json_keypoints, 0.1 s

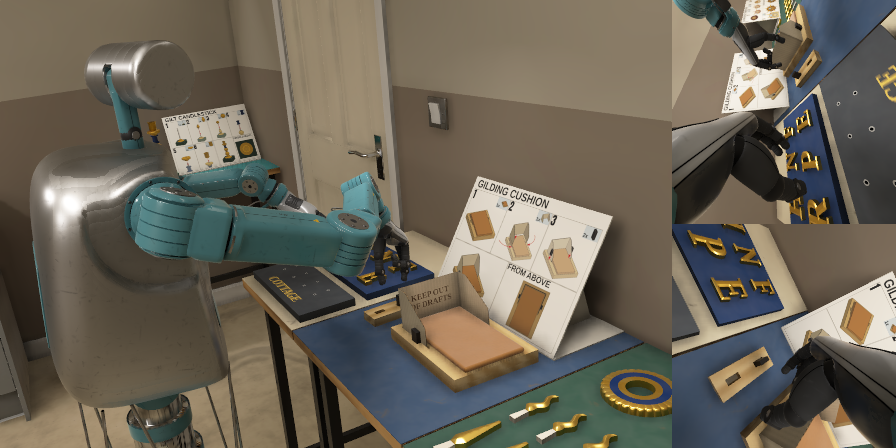R 557 -17 911, -18 -24 -95, 93 26 -24, 36, tips 15 11 124, 15 82 126, 6 43 74. L 515 306 935, 44 25 -86, -55 83 -4, 50, tips 15 -14 125, 21 -79 126, 4 -79 126. Base. Camera -104 -1216 1519, 39 86 -32, 89 -44 -11
{"right": {"points": [579.1, 11.6, 1025.9, 530.9, -24.2, 918.2, 583.5, -9.5, 904.5], "thumb": [14.8, 11.5, 124.2], "index": [15.4, 82.5, 125.6], "middle": [5.7, 43.3, 73.9]}, "left": {"points": [461.8, 276.2, 1038.6, 495.4, 335.6, 933.9, 533.9, 277.2, 936.5], "thumb": [14.8, -14.0, 124.7], "index": [21.0, -78.9, 125.6], "middle": [4.3, -78.9, 125.6]}, "base": [0.0, 0.0, 0.000]}

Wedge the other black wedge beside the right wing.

{"right": {"points": [589.9, 35.5, 1012.9, 552.9, 7.5, 898.6, 609.0, 11.7, 893.4], "thumb": [15.6, 11.4, 124.2], "index": [15.2, 82.9, 125.6], "middle": [5.7, 43.3, 74.0]}, "left": {"points": [461.7, 276.5, 1038.4, 495.3, 335.8, 933.6, 533.9, 277.2, 936.3], "thumb": [14.9, -13.7, 124.7], "middle": [4.3, -78.4, 125.4]}}
